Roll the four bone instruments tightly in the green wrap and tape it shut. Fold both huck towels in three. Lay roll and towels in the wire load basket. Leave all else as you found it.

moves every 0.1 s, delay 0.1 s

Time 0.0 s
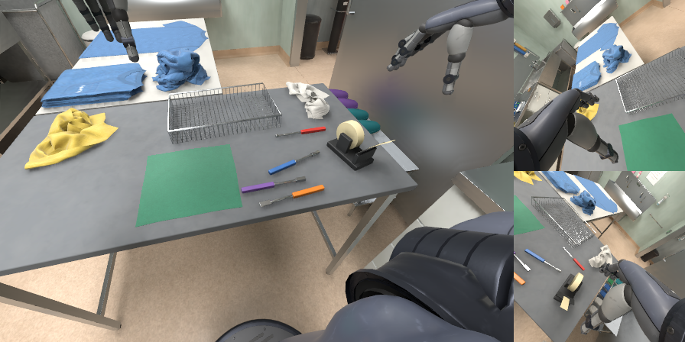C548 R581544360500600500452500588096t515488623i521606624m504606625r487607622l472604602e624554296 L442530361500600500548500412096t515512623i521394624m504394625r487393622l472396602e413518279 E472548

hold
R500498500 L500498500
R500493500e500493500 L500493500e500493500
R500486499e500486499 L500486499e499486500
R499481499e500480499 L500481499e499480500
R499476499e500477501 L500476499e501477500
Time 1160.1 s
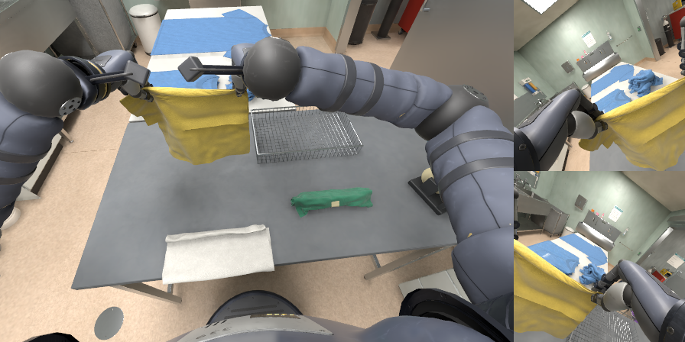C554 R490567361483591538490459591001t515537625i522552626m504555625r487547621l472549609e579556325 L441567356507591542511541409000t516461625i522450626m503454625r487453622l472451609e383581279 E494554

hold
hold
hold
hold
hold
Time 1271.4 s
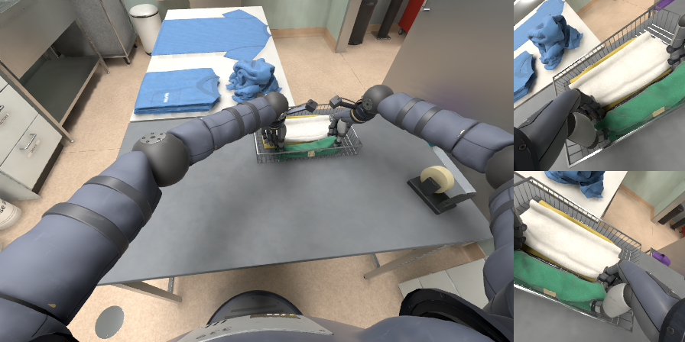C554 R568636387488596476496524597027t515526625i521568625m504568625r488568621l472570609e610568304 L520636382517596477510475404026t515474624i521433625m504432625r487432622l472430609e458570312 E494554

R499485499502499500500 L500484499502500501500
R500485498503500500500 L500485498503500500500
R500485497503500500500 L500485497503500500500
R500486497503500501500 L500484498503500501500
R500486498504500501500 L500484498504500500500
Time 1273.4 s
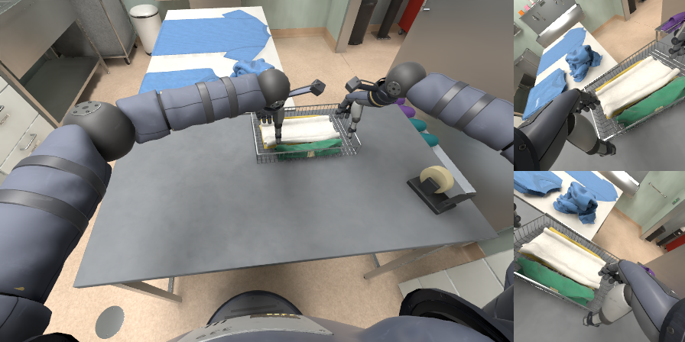C554 R568611380490599492490507599096t515492624i521604625m504603626r488601622l472601604e622560294 L511609372510599497511495401096t515508624i521396625m504399626r487396622l473402605e434557316 E494554

R498487475504499498500r500505499l500504498 L465491470502500503500t500504499e460489494
R497490472504500499500i500503499e513491481 L465492469503500502500l499497498
R497491471504500499500r500501500 L465493468503500502500
R497491470503500498500 L465493468502500503500
R497492470503500498500 L465493469502500503500
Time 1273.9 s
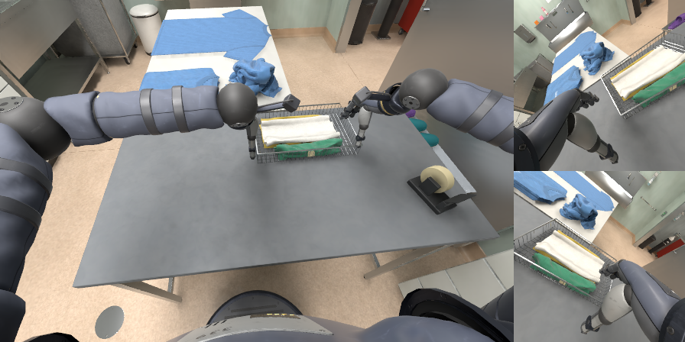C554 R567604366494600500489499599096t515488623i521604625m504607625r488607621l472604602e629555283 L492604355506600503512502401096t515512623i521394624m504394626r487393622l473399604e413553311 E494554

R497492470504500499500 L464493469503500503500
R497492470504500499500 L464493469503500503500e466492482
R497492470504500498500 L464492469503500502500e465491479
R497492471504500498500 L465492469503500502500
R496492471503500499500 L465493470502500503500
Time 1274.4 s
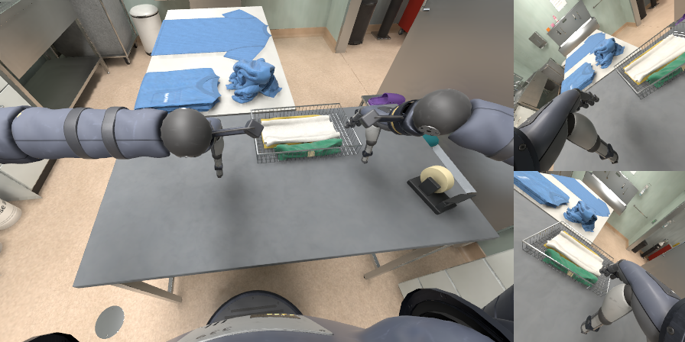C554 R566600350497600509490491599096t515488623i521604625m504607625r488607622l472604602e634552271 L472600339502599510512510401096t515512623i521394624m504394626r487393622l473399604e394550300 E494554

R497493473503500499500 L468494472502500503500
R498494476503500499500 L472494475502500502500
R498495481502500499500 L478495480502500502500
R499496487502500499500 L484497486
R499498494 L492499493
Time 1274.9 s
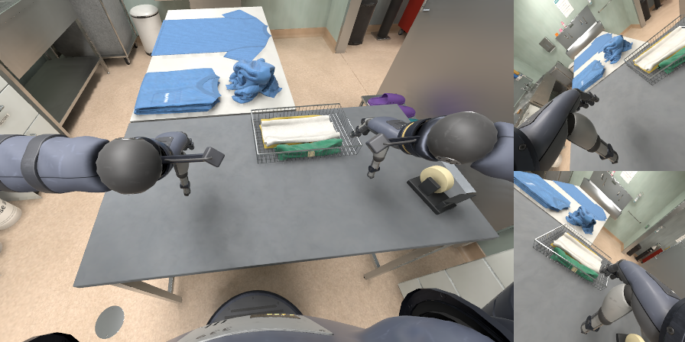C554 R565597339498599514489486598096t515488623i521604625m504607625r488607622l472604602e637549263 L459597327498599514511514402096t515512623i521394624m504394626r487393622l473399604e381549288 E494554

hold
hold
hold
hold
hold
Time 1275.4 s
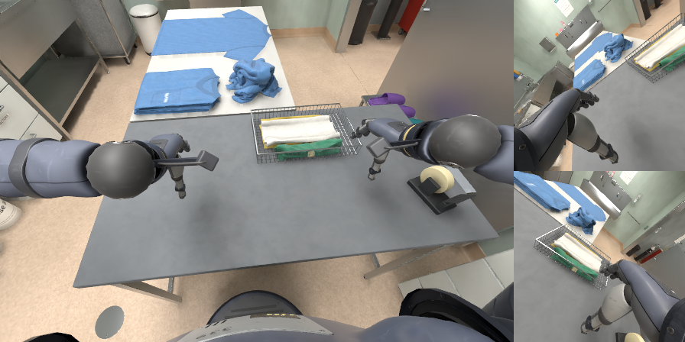C554 R564597338498599514489486598096t515488623i521604625m504607625r488607622l472604602e636549263 L458597326498599513511514402096t515512623i521394624m504394626r487393622l473399604e381549287 E494554

hold
hold
hold
hold
hold
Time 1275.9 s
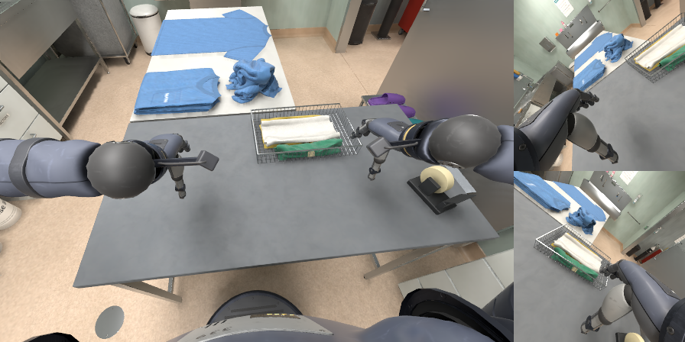C554 R565597338498599514489486598096t515488623i521604625m504607625r488607622l472604602e637549263 L458597326498599513511513402096t515512623i521394624m504394626r487393622l473399604e381549288 E494554

hold
hold
hold
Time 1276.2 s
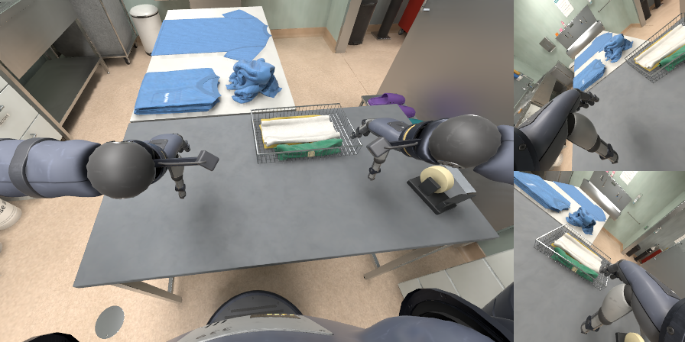C554 R565597338498599514489486598096t515488623i521604625m504607625r488607622l472604602e637549263 L458597326498599513511513402096t515512623i521394624m504394626r487393622l473399604e381549288 E494554

hold
hold
hold
hold
hold
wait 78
done
